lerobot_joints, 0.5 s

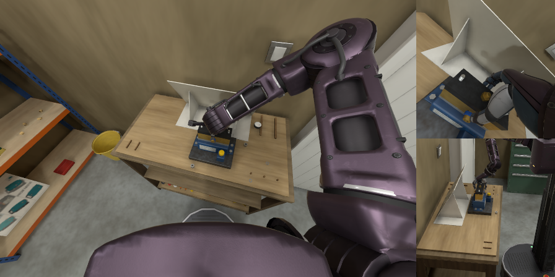R joints 107 15 -133 117 50 -67 133, 473 -31 176, 1 3 -100, 97 -26 0, 61, tips 13 2 104, 20 76 105, 5 76 106, -9 34 51, -18 33 47. Torso joints 785. Base. Head 0 57. Camera 121 -2 653, 54 0 -84, 0 -100 0
{"j1.pos": 107.2, "j2.pos": 14.5, "j3.pos": -133.3, "j4.pos": 117.0, "j5.pos": 50.3, "j6.pos": -67.4, "j7.pos": 133.4, "grip.pos": 76, "thumb_x.pos": 12.9, "thumb_y.pos": 2.0, "thumb_z.pos": 104.3, "index_x.pos": 20.4, "index_y.pos": 76.0, "index_z.pos": 105.4, "middle_x.pos": 5.2, "middle_y.pos": 76.0, "middle_z.pos": 105.5, "ring_x.pos": -8.6, "ring_y.pos": 33.9, "ring_z.pos": 51.4, "little_x.pos": -18.4, "little_y.pos": 33.1, "little_z.pos": 46.6, "t1.pos": 785.1, "forward.pos": 0.0, "left.pos": 0.0, "turn_left.pos": 0.0, "pan.pos": 0.0, "tilt.pos": 57.1}

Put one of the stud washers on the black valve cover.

{"j1.pos": 113.3, "j2.pos": 18.9, "j3.pos": -133.6, "j4.pos": 123.8, "j5.pos": 50.2, "j6.pos": -65.0, "j7.pos": 128.7, "grip.pos": 75, "thumb_x.pos": 13.0, "thumb_y.pos": 2.2, "thumb_z.pos": 104.4, "index_x.pos": 20.4, "index_y.pos": 75.5, "index_z.pos": 105.5, "middle_x.pos": 5.2, "middle_y.pos": 75.5, "middle_z.pos": 105.5, "ring_x.pos": -8.6, "ring_y.pos": 33.8, "ring_z.pos": 54.8, "little_x.pos": -17.9, "little_y.pos": 33.1, "little_z.pos": 48.1, "t1.pos": 784.7, "forward.pos": 0.0, "left.pos": 0.1, "turn_left.pos": 0.0, "pan.pos": 0.0, "tilt.pos": 57.1}
